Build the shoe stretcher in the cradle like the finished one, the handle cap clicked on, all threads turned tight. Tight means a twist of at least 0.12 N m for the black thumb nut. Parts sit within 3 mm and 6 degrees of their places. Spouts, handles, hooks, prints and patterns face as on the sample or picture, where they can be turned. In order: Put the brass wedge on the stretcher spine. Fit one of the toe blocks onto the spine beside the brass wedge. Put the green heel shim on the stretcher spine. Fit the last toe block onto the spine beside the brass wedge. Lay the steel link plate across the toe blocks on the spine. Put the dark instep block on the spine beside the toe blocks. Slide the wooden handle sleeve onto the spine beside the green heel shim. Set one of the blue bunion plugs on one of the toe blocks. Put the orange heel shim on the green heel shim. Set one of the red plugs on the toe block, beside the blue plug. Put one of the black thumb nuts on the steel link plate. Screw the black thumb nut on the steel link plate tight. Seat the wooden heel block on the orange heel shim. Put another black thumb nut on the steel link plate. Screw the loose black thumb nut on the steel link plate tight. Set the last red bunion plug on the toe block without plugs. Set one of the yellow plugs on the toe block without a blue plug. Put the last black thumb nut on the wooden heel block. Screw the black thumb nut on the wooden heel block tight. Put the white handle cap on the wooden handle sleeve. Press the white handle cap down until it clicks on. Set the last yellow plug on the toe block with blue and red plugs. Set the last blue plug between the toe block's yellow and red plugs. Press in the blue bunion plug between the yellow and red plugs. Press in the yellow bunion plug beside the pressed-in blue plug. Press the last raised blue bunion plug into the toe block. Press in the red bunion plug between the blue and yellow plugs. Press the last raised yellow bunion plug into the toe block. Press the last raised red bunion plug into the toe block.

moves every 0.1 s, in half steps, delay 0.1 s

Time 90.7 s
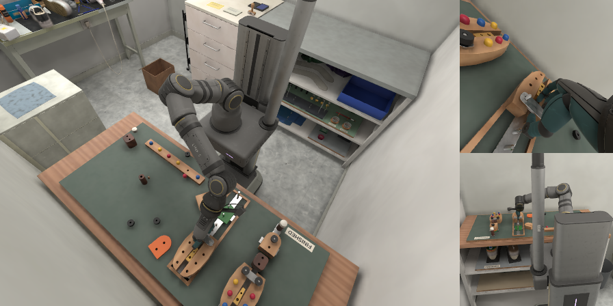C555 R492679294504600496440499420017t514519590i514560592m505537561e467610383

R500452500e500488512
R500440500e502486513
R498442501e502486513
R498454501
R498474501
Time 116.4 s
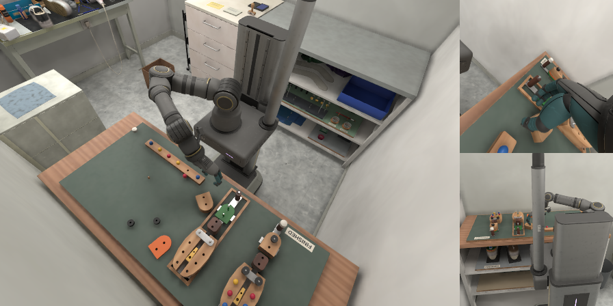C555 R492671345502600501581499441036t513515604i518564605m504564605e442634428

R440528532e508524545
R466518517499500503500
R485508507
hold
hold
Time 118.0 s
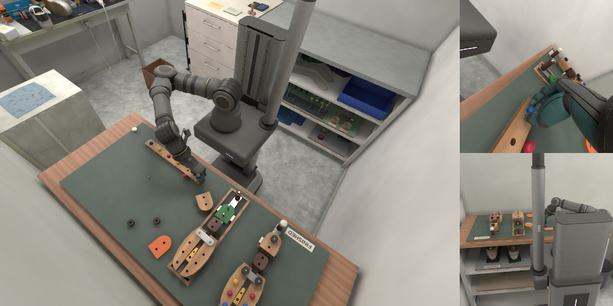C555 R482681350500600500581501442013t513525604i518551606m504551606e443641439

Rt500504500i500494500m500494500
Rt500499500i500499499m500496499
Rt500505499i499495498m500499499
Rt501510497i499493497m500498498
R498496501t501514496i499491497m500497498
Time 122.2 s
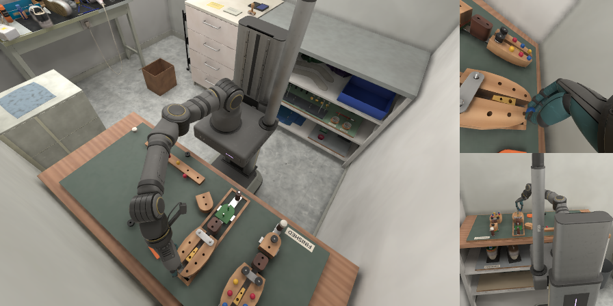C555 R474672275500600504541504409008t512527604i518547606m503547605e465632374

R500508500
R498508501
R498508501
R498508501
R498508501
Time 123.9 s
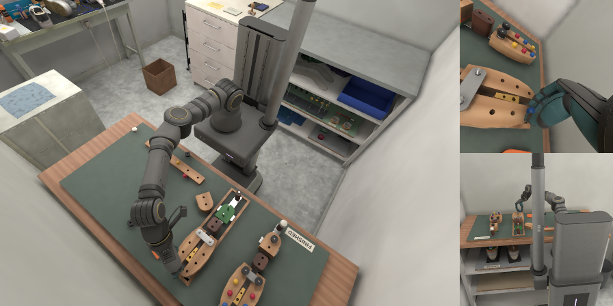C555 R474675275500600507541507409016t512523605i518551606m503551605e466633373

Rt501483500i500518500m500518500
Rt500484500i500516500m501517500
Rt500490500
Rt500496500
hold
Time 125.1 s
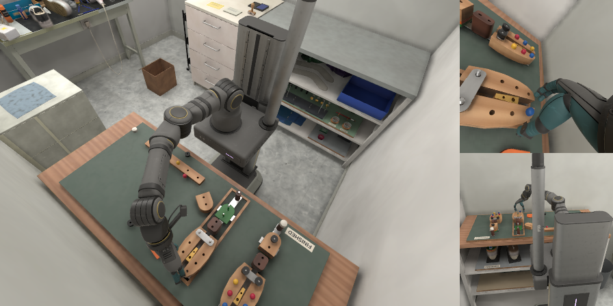C555 R474673275500600507541507409063t513502605i518576605m504577605e466632373

R450468537493472497500
R433488551492460495500
R427518557492456495500
R434542553494460494500
R453560538495472496500
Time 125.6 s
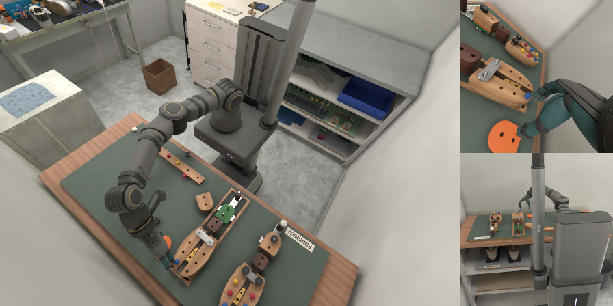C555 R464669283501600502560501420063t513502605i518576605m504577605e461633377

R474566522498484497500
R489552509e493534504
R497534502
hold
R500504500
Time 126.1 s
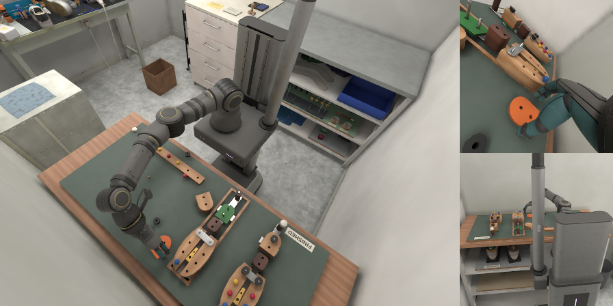C555 R457681288503600501570498429063t513502605i518576605m504577605e458640379

hold
hold
R498506501
R498512501
R498516501
R500516500
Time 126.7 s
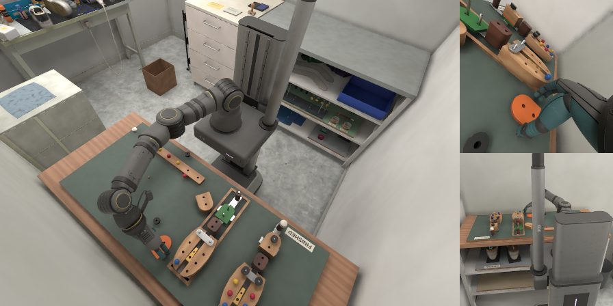C555 R457683288503600501570498429063t513502605i518576605m504577605e458641379

R500512500500502500500
hold
R498502501
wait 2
Rt500503500i500495500m500495500
hold
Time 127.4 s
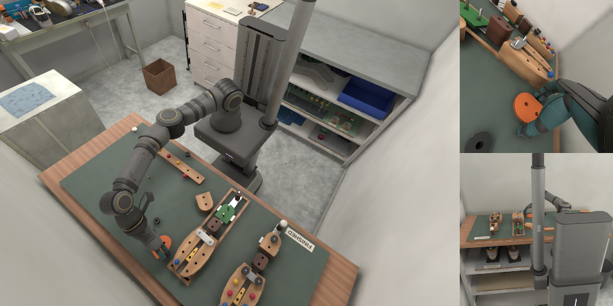C555 R457685288503600501569498428063t513502605i518576605m504577605e458642379

Ri500495500
Rt500503500i500495500m500495500
Ri500495500m500495500
Rt500503500i500495500m500495500
Rt500503500i500495500m500495500
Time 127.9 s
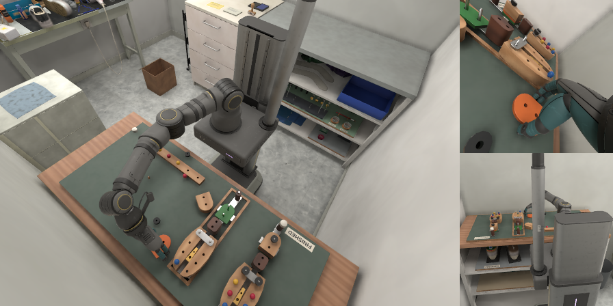C555 R457685288503600501569499428054t513504605i518569605m504571605e458642379

Rt500503500i500498500m500495500
Rt500499500i499500500m500495500
Rm500495500
Rm500494500
Rt500499500
Rt500504500i500497500m500499499
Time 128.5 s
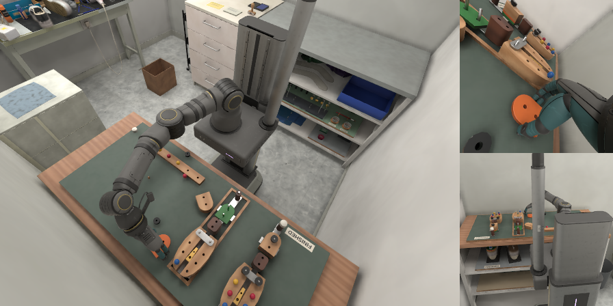C555 R457685288503600500570498428051t513503605i517567605m504566606e458642380

R498502501t500509500i500495499m500498499
Rt500513500i500493499m500497499
Rt500511500
Rt500512499i500493499m500495499
hold
hold
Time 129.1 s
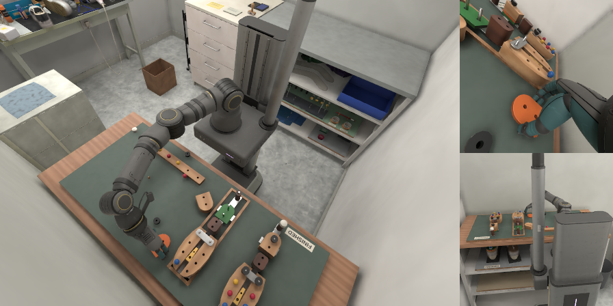C555 R457685288503600501569499428048t513504604i517565605m504566605e458642379

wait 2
R500496500
R501490502
R508472505500498500500
R519452511
R547432524500496500500
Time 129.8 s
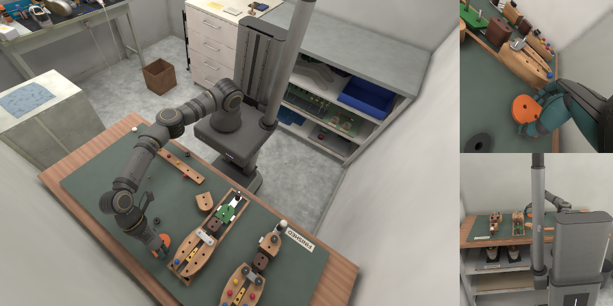C555 R458684288503600501570499428048t513504604i517565605m504565605e458641380

R573422539500494500500
R599426553500490500500e466466558
R614438562500490500500e470472553
R625458567501488497500
R629474569501488497500
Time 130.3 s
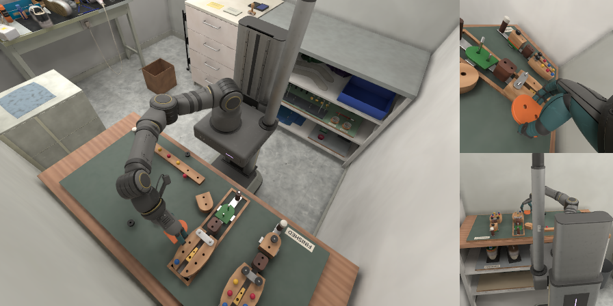C555 R475669297502600500573499432048t513504604i517565605m504565605e451634390

R627492567502488499500
R624502565502488499500e493486522
R606508557502490499500e496492512
R586508544501492497500e499496506
R555506529499494498500e499498503
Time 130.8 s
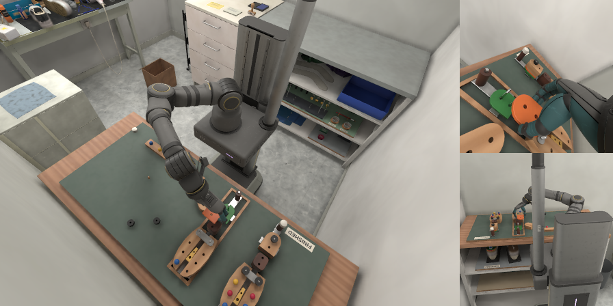C555 R504667313502600501579499439048t513504604i517565605m504565605e449629397

R531504518
R512502507
hold
R500500500
hold
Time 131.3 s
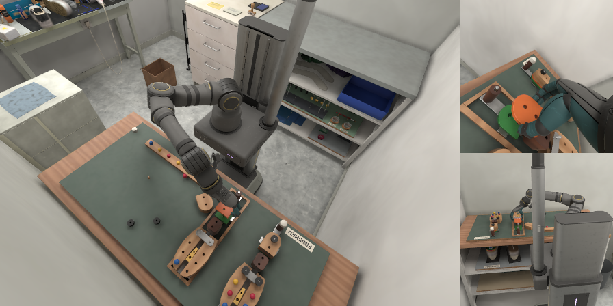C555 R510668316503600501580498441048t513504604i517565605m504565605e449629397

hold
R498502501
R499504498502502499500t501512500
R499506498
R499508498501502497500
R498508501
R498510501
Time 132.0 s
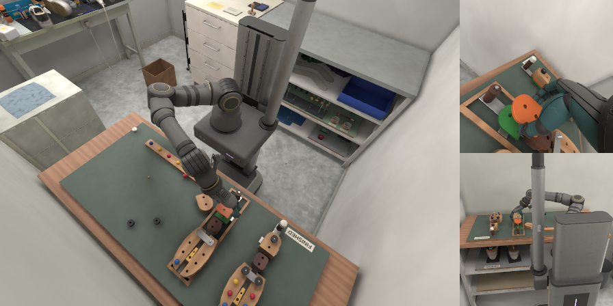C555 R510669315503600502580498440048t513504604i517565605m504565605e449629397

R498510501
R500514500
R500516500
R500520500
R498522501
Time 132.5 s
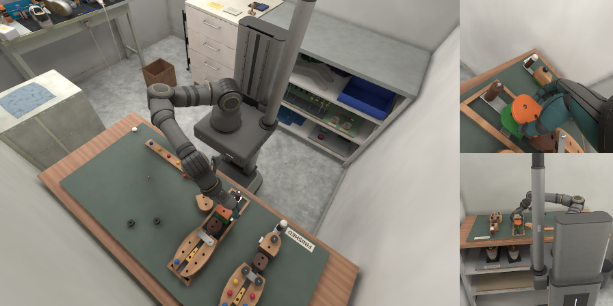C555 R510672315504600501580498440048t513504604i517565605m504565605e448630397

R498524501
R498526501
R500526500
R500526500
R500522500
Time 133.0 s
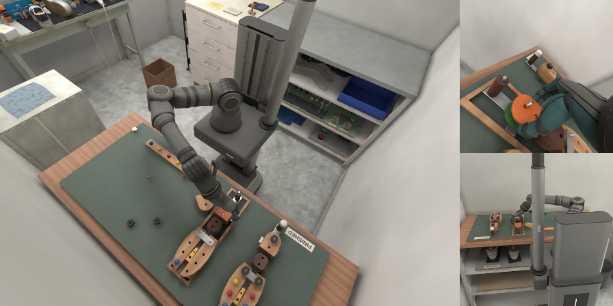C555 R510677315504600501580498440048t513504604i517565605m504565605e448632397

R498518501
R498516501
hold
hold
hold
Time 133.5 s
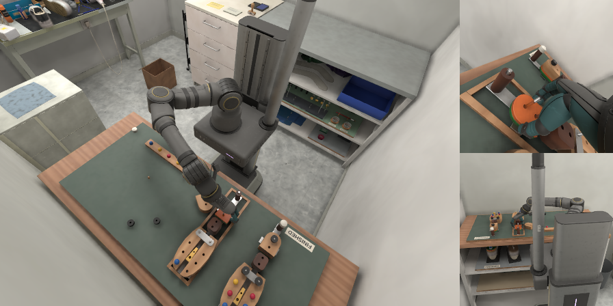C555 R510682315504600501580498440049t513504604i517565605m504566605e448633397

Rt501509500i500495499m500497499
Rt500503500i500498500m500499500
Rt500499500i500501500m500501500
Rt500499500i500501500m500501500
Rt500498500i500502500m500502500
Rt500498500i500503500m500503500
Rt500495500i500507500m500507500
Rt500497500i500509500m500509500
Rt500500501
Rt500503500
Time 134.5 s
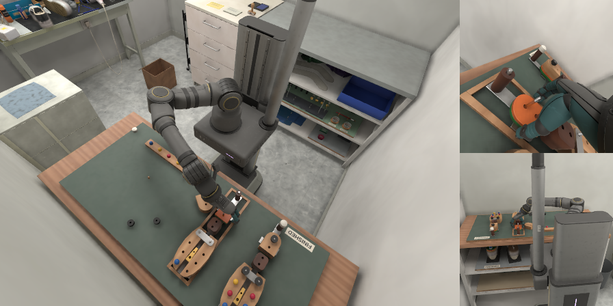C555 R510682315504600501580498440063t513499604i518574605m504574605e448633397

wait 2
R500498500
R500492500
R498480501e500500500
R495458503e499492506
R488438510500502500500e497482514
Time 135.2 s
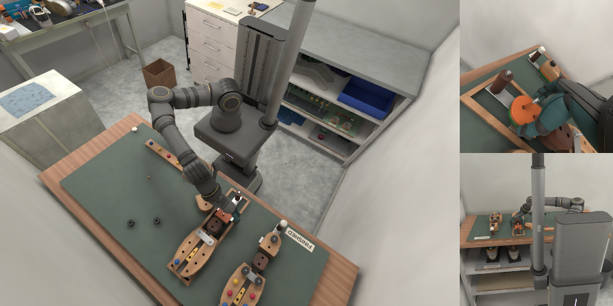C555 R510680315504600501580498440062t513502604i518576605m504577605e448633397

R471428529500504500500e491476534
R452430548501506502500e483478561
R428450569501508502500
R413474586499510503500
R400496596498512501500e480518630
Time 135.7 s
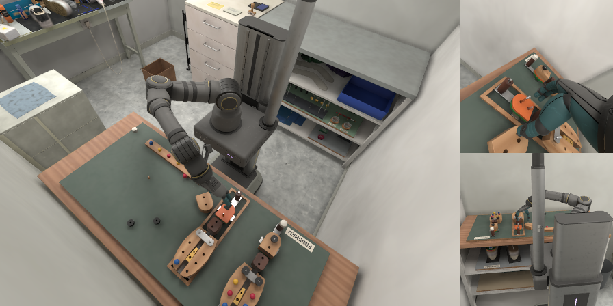C555 R500666325503600501577498436062t513502604i518576605m504577605e445629407

R396508601501512502500e489530634
R395516602501512502500e502538635
R395522602501510502500e515540629
R395524602501510502500e526540628
R395526602501512502500e536540615
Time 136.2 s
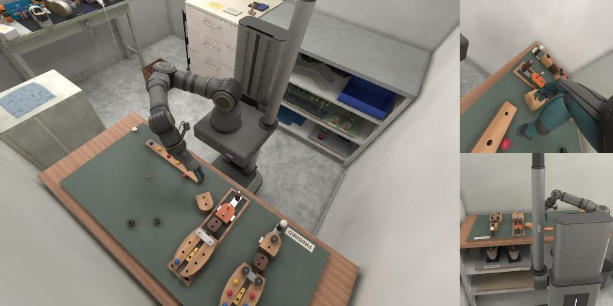C555 R477669347502600500571499430062t513502604i518576605m504577605e443635437

R396526601502512503500e543536603
R400528596502512503500
R413526583501510502500
R429522567501508502500
R453514545
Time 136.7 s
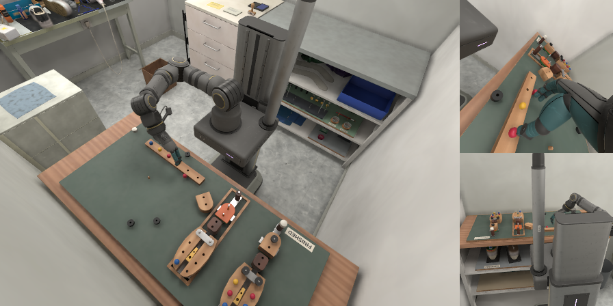C555 R455674369500600499564499423062t513502604i518576605m504577605e453643460

R473508525
R489504509
hold
hold
hold
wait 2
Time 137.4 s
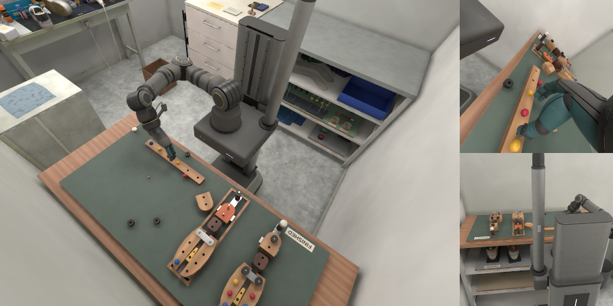C555 R451676373500600500563500423062t513502604i518576605m504577605e456645464

R501500497
hold
hold
R499500498
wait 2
R499504498t500506500i500494500m500495500
R499508498
R499512498t500506500i500494500m500495500
R500512500500502500500t500505500i500495500m500495500
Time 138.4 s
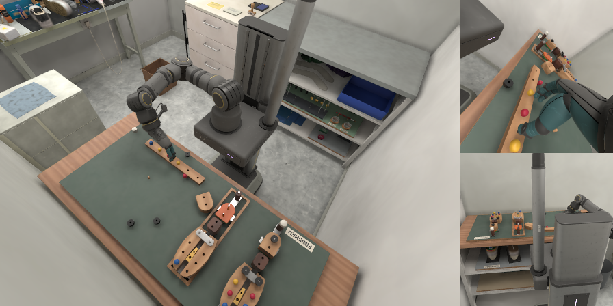C555 R451677373500600500563500423055t513506604i518572605m504573605e456645464

R500512500t500505500i500495500m500495500e502512499
R500510500t500505500i500495500m500495500
R499510498t500504500i500495500m500495500
R499510498t500504500i500495500m500495500
R499508498t500504500i500495500m500495500
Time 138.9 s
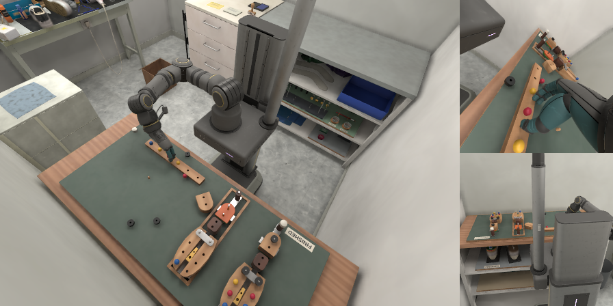C555 R451679373500600500563500422041t513512604i517565605m504566605e456647464

R499508498t500504500i500495500m500495500
R500508500t500504500i500496500m500495500
R500506500t500504500i500496500m500495500
R502504499t499504500i500496500m500495500
R501502497t499504500i500496500m500495500
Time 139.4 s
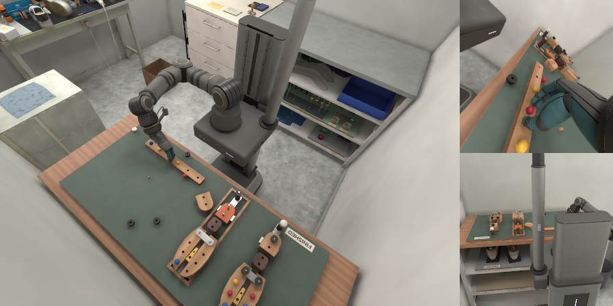C555 R451681373500600500563500422028t513518604i517558605m504559605e456647464

R499502498t500504500i500496500m500495500
Rt500504500i500496500m500495500
Rt500504500i500496500m500495500
Rt500504500i500495500m500495500
Rt500504500i500495500m500495500
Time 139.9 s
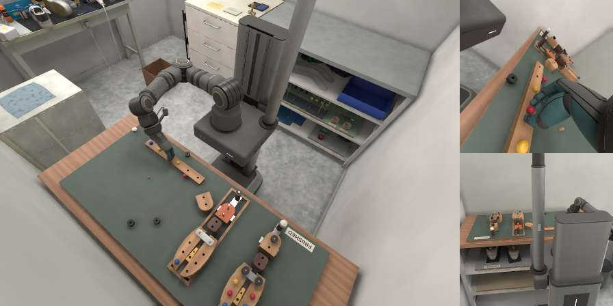C555 R451681373500600500563500422016t513523604i517552605m504551605e456647464

Rt500505500i500495500m500495500
Rt500501500i500499500m500499500
Rt500505499i500496499m500499499
Rt501509497i500494497m500498498
Rt501512496i500491497m500496498
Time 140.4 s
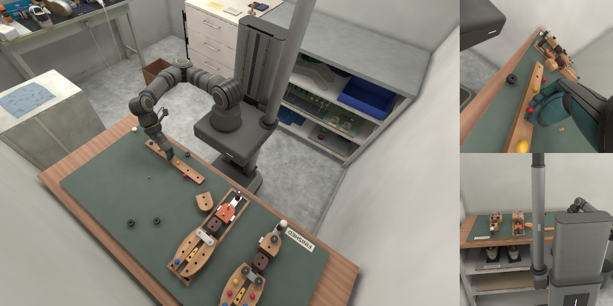C555 R451681373500600500563500422010t513526605i518549606m504548606e456647464

R500496500m500496498
R499490498t501510497m500495498
R501472497t501508498i499493498m500496499
R503456491
R509444473
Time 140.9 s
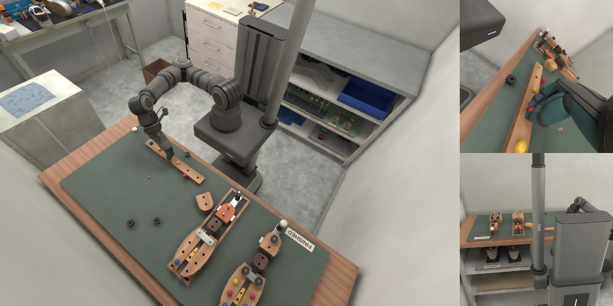C555 R451680373500600500563500422008t513527604i518548606m504547605e456646464

R516444447
R524458415e456468433
R532474388499500498500e450474408
R537488371e452472393
R539496362t501511497i499493497e458474377
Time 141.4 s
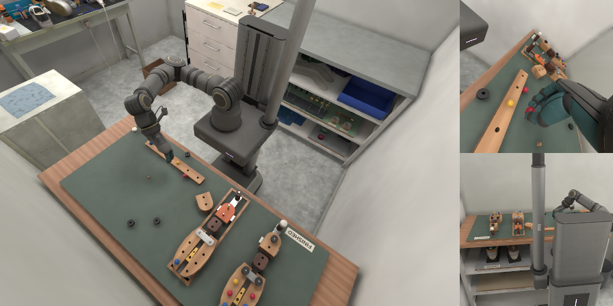C555 R455669359500600500563500422008t513527604i518548606m504547606e448639453

R541498358t501512496i499492497m500496498e468476370
R541500358t502513496e480478367
R541502358e494478366
R541502358498500501500e507486360
R541500358e520490358
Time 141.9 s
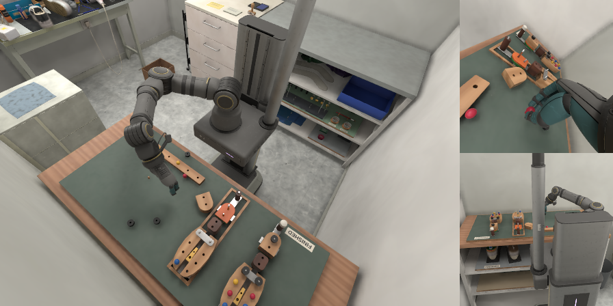C555 R464669328501600501563500422008t513527604i518548606m503547605e442633423

R543500360e532494367
R541504361e547498367
R540506367e559502371
R533510383e563508385
R529512405
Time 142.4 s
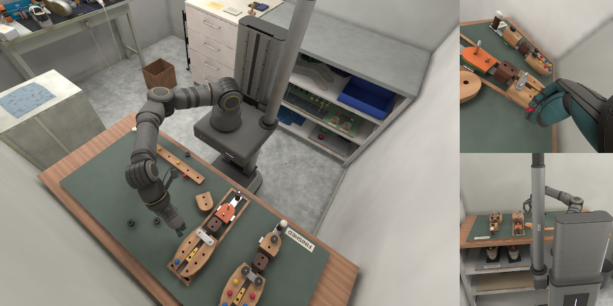C555 R473669296500600501563500423008t513527604i518548606m503547605e450632392

R516512437
R509508466
R501504487
Rt501508498i500494498m500497499
hold
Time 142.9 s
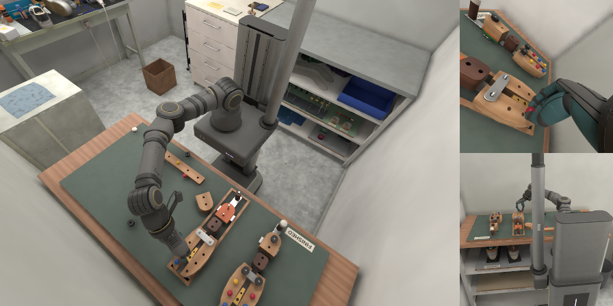C555 R478671282500600500563500422008t513527604i518548606m503547605e459633379

hold
R498498501
hold
R498500501
R498502501501500502500
R498506501504500502500
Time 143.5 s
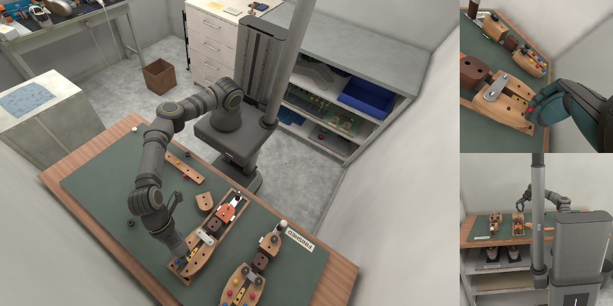C555 R478671282500600500563500422008t513527604i518548606m503546605e459633379

R498506501
R498508501503500501500
R497508502
R498510501
R498508501
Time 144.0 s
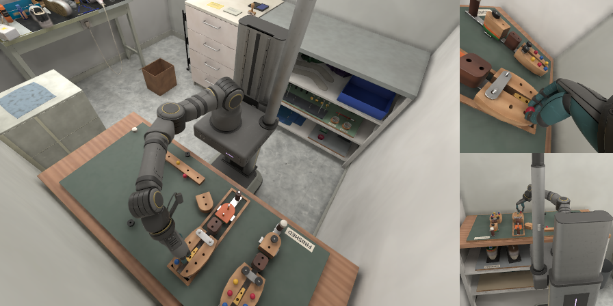C555 R477673282499600502563502422008t513527604i518548606m503546605e460634378

R498508501
R498508501
hold
hold
hold
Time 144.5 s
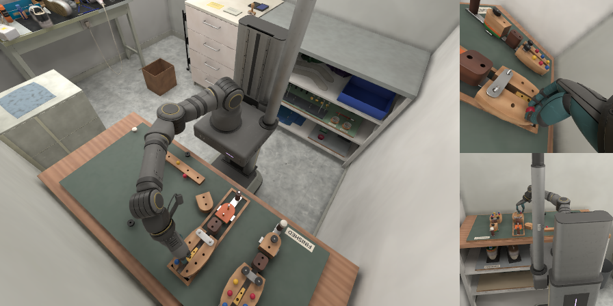C555 R477675283499600502563502422008t513527604i518548606m503546605e460634378

hold
hold
R499500503
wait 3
Rt501507498i499495498m501498499
Rt500502500i500498500m500499500
Rt500499500i500501500m500501500
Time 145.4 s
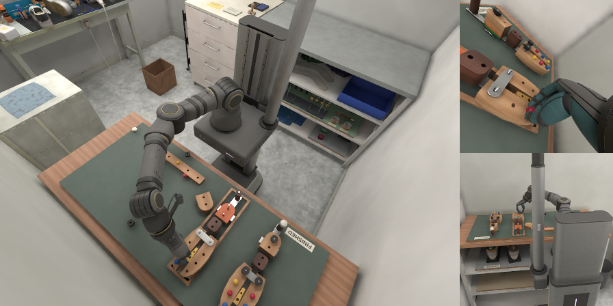C555 R477675283499600502563502422008t513526604i518548606m503547606e459634378

Rt500499500i500501500m500501500
Rt500498500i500502500m500502500
Rt500498500i500503500m500503500
Rt500495500i500507500m500508500
Rt500490500i500512500m500513500
Rt500486500i500515500m500516500
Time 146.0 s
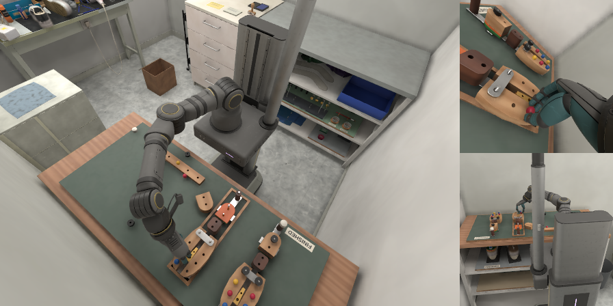C555 R477675283499600502563502422016t512523605i518552606m503551606e459634378

Rt500491500
hold
hold
hold
hold
Rt500501500
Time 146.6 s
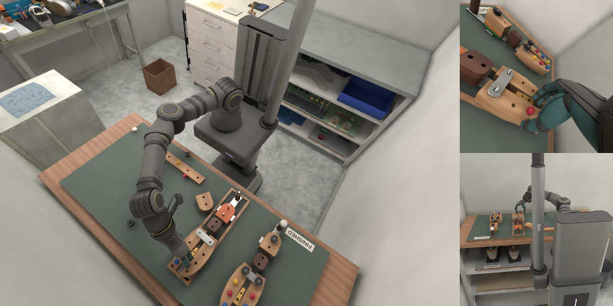C555 R477675283499600502563502422043t512511605i518567606m503567606e459634378

hold
R498496501
R498490501
R498480504
R492466510
R480458520
R456466543
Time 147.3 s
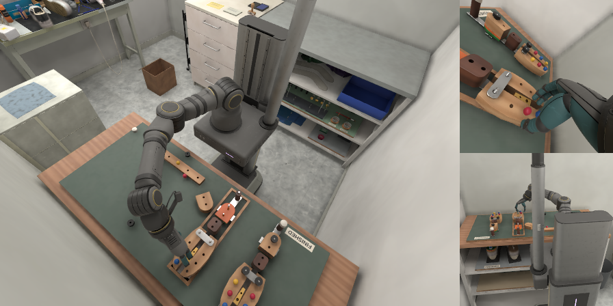C555 R477671284499600502563502422042t512512605i518567606m503567606e459633379

R433486565e452502562
R411512587499500498500e439520583
R402534595
R409554588497500499500
R425562572
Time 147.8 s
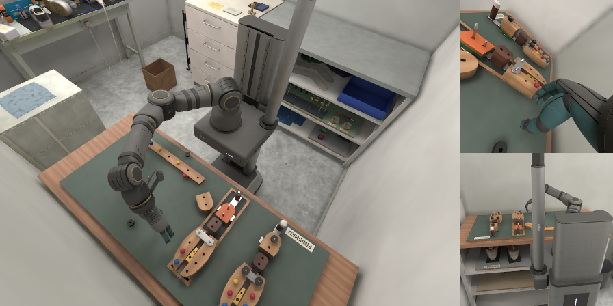C555 R460672300499600501563501422042t512512605i518567606m503567606e449634393

R451550549499500498500
R471532529
R489514512
hold
hold
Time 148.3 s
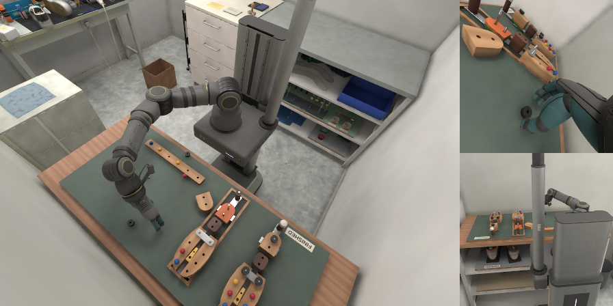C555 R451680309500600500563500422042t512512605i518567606m503567606e444639404

hold
R499508498t500503500i499497500m500497500
R499516498t500505500i499494500m500494500
R499520498500498500500
R499518498t500505500i500493500m500494500
R500514500t500505500i500493500m500494500
